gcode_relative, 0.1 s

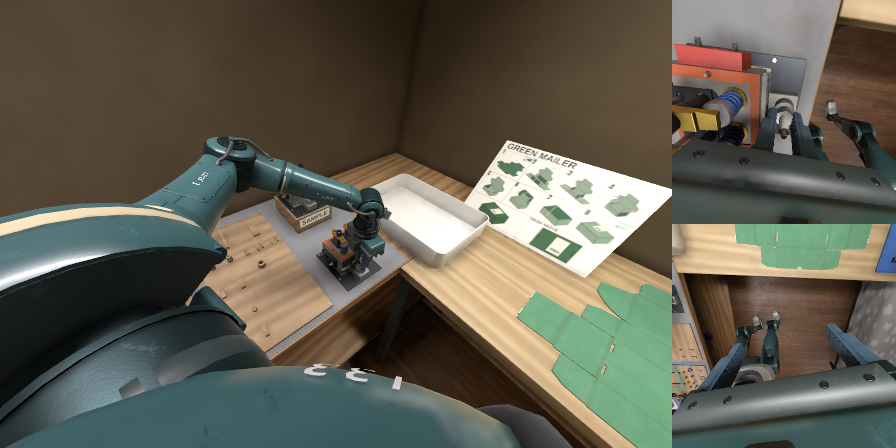R 367 -310 493, 0 0 -100, 0 -100 0, 110. L 470 248 60, 0 1 -100, -36 -93 -1, 20. Base. Head 38 42. Camera 94 52 582, 59 46 -67, 62 -79 0

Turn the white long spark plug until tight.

T2 G91 G1 X0.0 Y0.0 Z0.0 A0.0 B0.0 C-11.5 S11.2
